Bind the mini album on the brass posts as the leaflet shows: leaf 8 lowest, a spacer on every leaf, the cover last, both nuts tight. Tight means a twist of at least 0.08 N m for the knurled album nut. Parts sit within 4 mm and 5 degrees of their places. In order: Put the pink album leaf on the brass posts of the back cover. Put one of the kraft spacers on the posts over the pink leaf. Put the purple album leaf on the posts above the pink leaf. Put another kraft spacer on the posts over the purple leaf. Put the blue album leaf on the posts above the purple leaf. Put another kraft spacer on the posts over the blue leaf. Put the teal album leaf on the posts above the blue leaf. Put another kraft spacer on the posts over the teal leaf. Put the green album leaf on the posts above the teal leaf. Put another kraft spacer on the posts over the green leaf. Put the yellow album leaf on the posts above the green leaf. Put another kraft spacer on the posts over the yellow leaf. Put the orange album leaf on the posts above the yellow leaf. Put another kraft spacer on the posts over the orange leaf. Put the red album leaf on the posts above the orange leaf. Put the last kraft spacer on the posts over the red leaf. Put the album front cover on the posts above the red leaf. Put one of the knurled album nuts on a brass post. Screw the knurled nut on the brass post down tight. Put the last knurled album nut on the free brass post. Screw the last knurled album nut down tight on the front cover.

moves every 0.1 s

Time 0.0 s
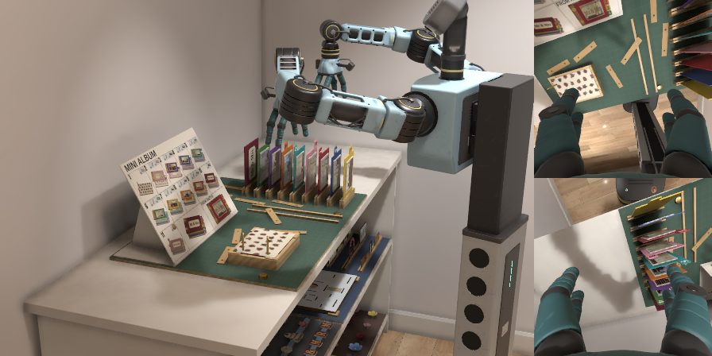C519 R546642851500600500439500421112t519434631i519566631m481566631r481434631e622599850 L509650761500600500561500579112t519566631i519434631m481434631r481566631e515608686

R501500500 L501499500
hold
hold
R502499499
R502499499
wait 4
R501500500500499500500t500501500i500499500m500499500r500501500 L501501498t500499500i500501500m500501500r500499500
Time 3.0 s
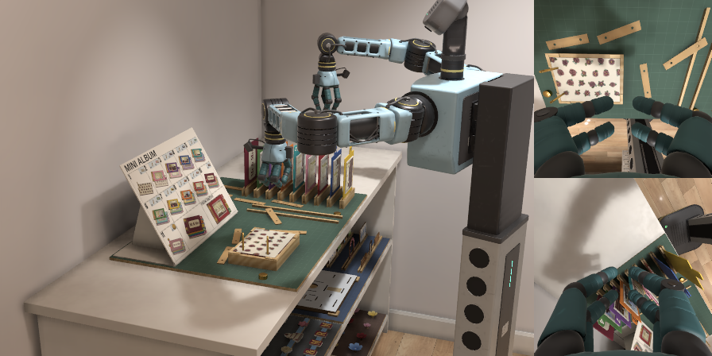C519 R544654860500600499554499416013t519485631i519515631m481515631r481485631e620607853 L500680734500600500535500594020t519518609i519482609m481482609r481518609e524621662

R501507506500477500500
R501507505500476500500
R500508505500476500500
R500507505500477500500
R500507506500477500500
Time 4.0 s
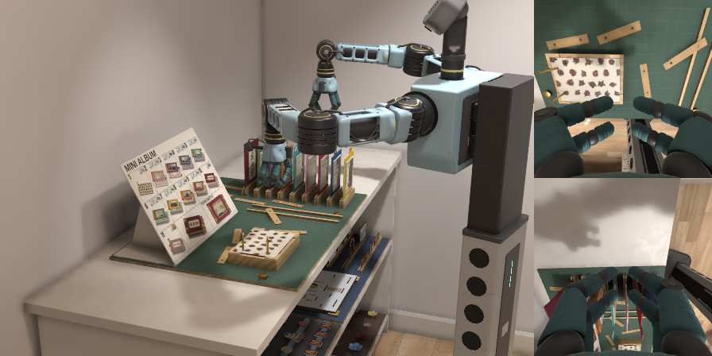C519 R544660865500600499593500464013t519485631i519515632m481515632r481485632e619611853 L500680735500600500535500594021t519519609i519482609m481482609r481518609e524621662

hold
R502499499500500500500
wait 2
R501500500
hold
L502499500
hold
L502498500
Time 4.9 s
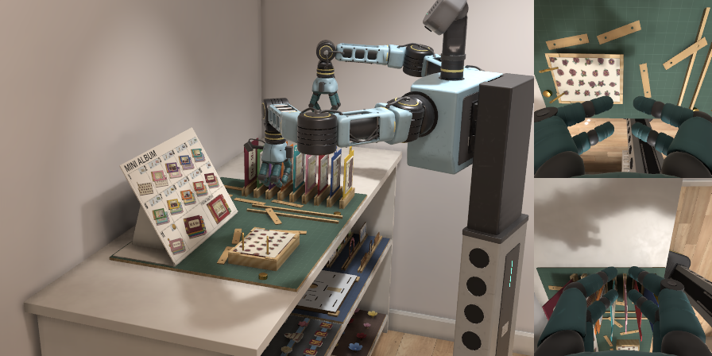C519 R543660865500600500594500465013t519485631i519515632m481515632r481485632e619611853 L500680735500600500535500594021t519519609i519482609m481482609r481518609e524621662

hold
hold
hold
B500501500
B497507500
B493520499
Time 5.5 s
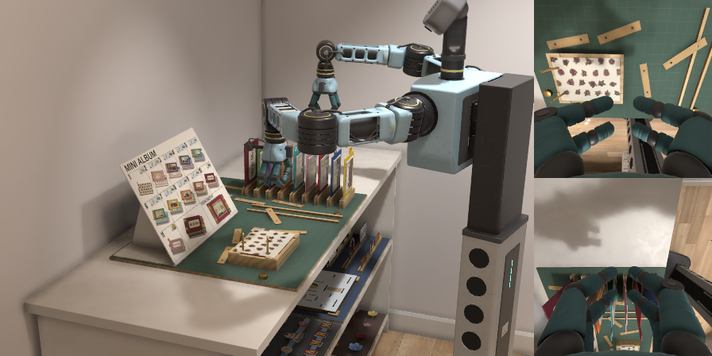C519 R543660865500600500594500465013t519485631i519515632m481515632r481485632e619611852 L500680734500600500535500594021t519519609i519482609m481482609r481518609e523621660

L501500497 B489533498
B485544498
B483551499
B482554498
B483551498
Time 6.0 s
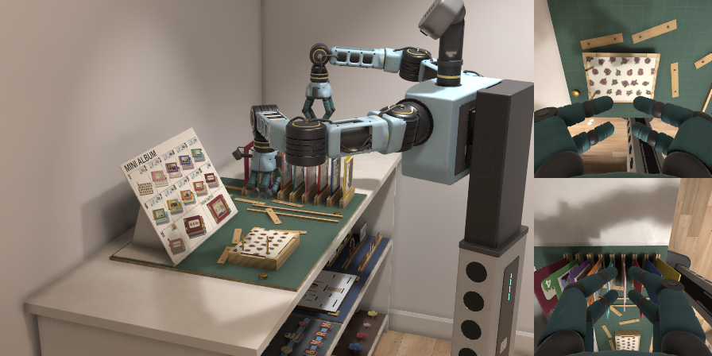C519 R536660841500600500593500464013t519485631i519515632m481515632r481485632e612611829 L492680711500600500536500593021t519519609i519482609m481482609r481518609e515621638

B485544498
B488534499
B493522499
hold
hold
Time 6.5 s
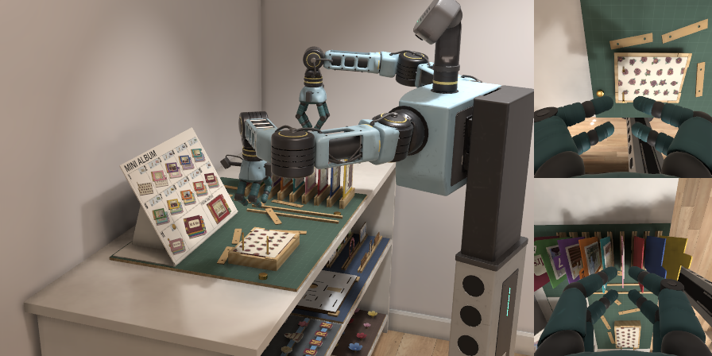C519 R531660825500600500593500464013t519485631i519515632m481515632r481485632e607611813 L486680695500600501536499593021t519519609i519482609m481482609r481518609e509621623

hold
hold
hold
hold
hold
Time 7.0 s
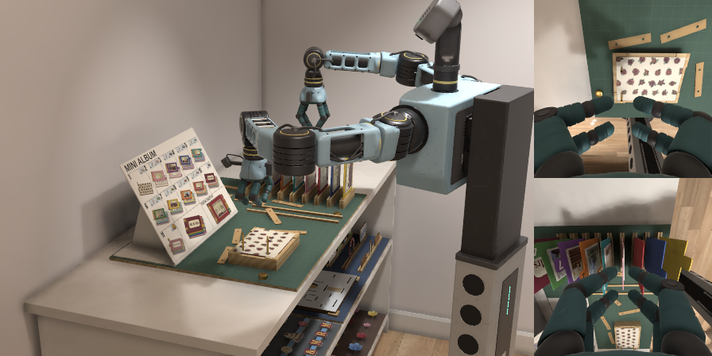C519 R531660826500600500593500464013t519485631i519515632m481515632r481485632e607611814 L486680696500600500536500593021t519519609i519482609m481482609r481518609e509621623

hold
R502500501
hold
hold
hold
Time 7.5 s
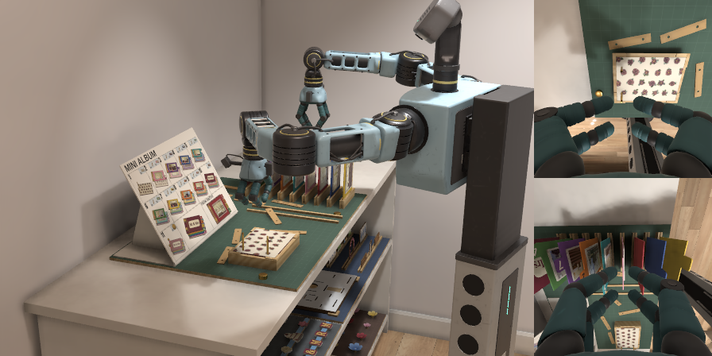C519 R531660827500600500593500464013t519485631i519515632m481515632r481485632e607611814 L486680697500600500536500593021t519519609i519482609m481482609r481518609e509621623

R501508497 L500500497
R500517496 L498500496
R500521496
R501519498
R501512499
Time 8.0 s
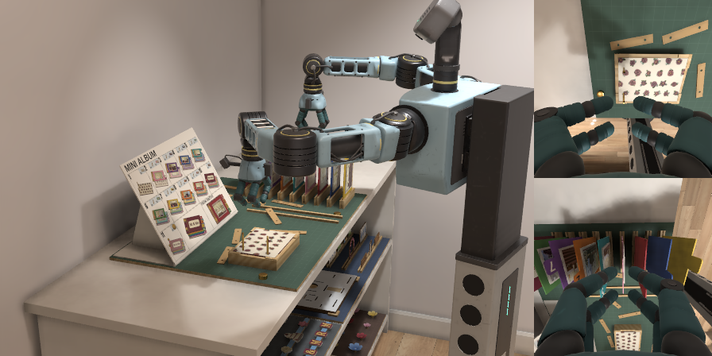C519 R530666825500600500593500464013t519485631i519515632m481515632r481485632e607614814 L485680696500600500536500593021t519519609i519482609m481482609r481518609e509621623

hold
hold
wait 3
R502499500
R503499500
hold
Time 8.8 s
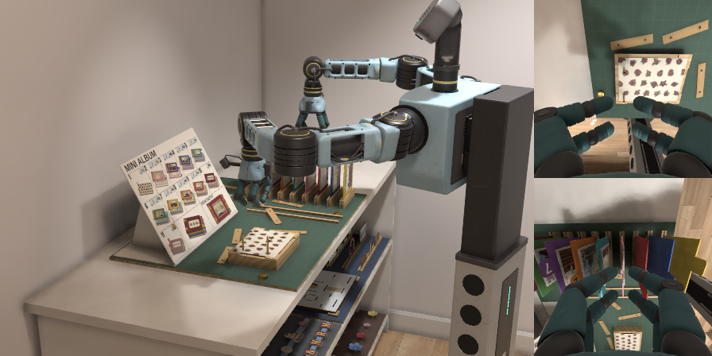C519 R531667825500600500593500464013t519485631i519515632m481515632r481485632e607614814 L485680696500600500536500593021t519519609i519482609m481482609r481518609e510621623

hold
hold
R502510500
R501520500
R501528501
R501527501
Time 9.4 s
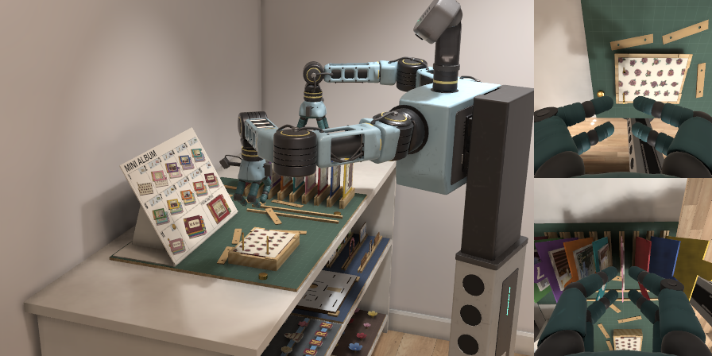C519 R531673825500600500593500464013t519485631i519515632m481515632r481485632e607617815 L485680695500600500536500593021t519519609i519482609m481482609r481518609e509621623

R501524500
R502519499
R502512499
hold
hold
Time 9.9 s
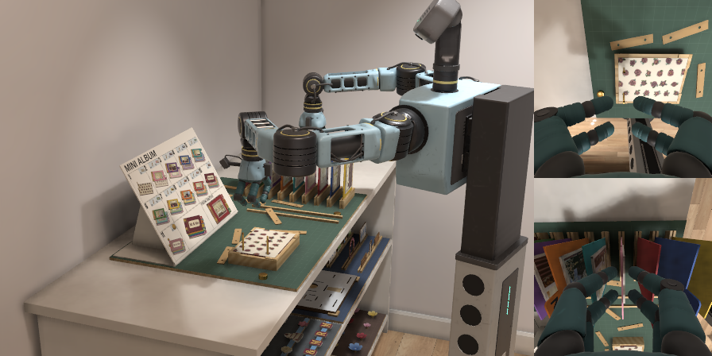C519 R531680825500600500593500464013t519485631i519515632m481515632r481485632e607620815 L485680696500600500536500593021t519519609i519482609m481482609r481518609e510621623

Rt500506500i500494500m500494500r500506500
hold
Rt500506500i500494500m500494500r500506500
Rt500506499i500494499m500494499r500506499
Rt500504499i500494498m500494498r500506498
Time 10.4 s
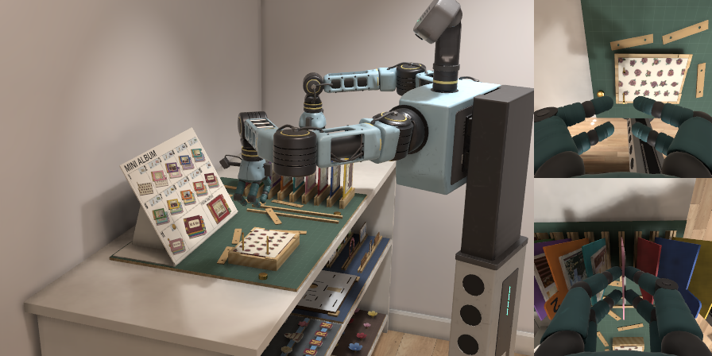C519 R531680825500600500593500464000t519492631i519509632m481509632r481492631e607620815 L485680696500600500536500593021t519519609i519482609m481482609r481518609e510621623

Rt500512494i500482490m500482490r500518490
Rt500520487i500469479m500469479r500530479
Rt500525483i500463471m500463471r500536471
Rr500535473
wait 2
R501493500
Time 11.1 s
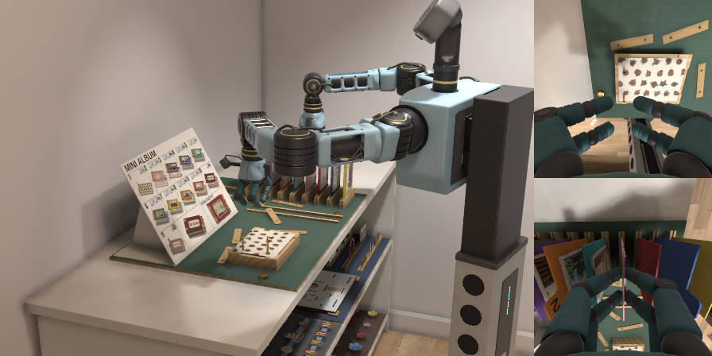C519 R531680825500600500593500464000t519495630i519506630m481506630r481495630e607620815 L485680696500600500536500593021t519519609i519482609m481482609r481518609e510621623

R501486500
R501478500
R501473498
R498472490499501499500
R493473479498502499500
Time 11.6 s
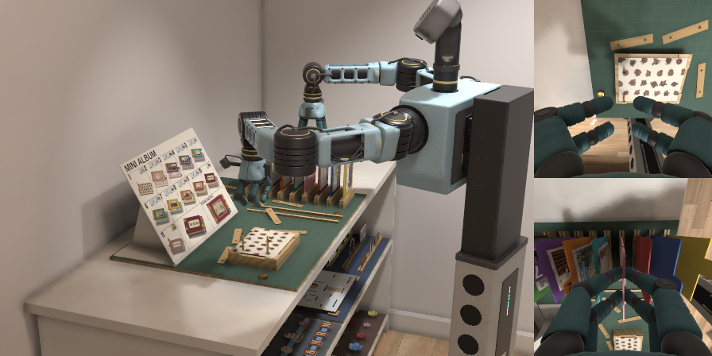C519 R530671824500600499593500463000t519495630i519506630m481506630r481495630e607616814 L485680696500600500536500593021t519519609i519482609m481482609r481518609e510621623

R487480462495504498500
R482487449493506497500
R479493441491509496500
R479496439489511495500
R481498443487512494500
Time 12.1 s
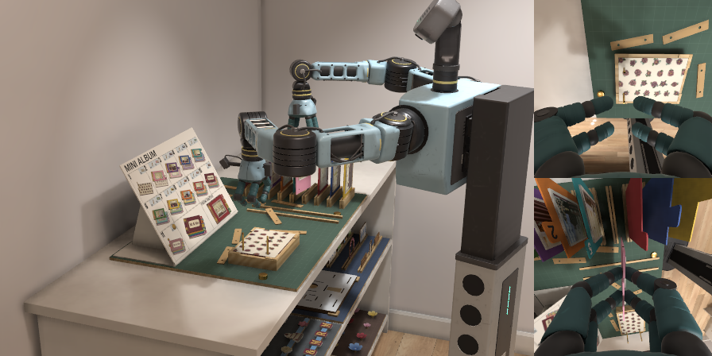C519 R522666802505599488588490453000t519495630i519506630m481506630r481495630e597615808 L485680695500600500536500593021t519519609i519482609m481482609r481518609e509621623

R484500448485514493500
R487502455484515493500
R489503460483515493500 L502499500
R491503464483515494500
R492503467484515494500
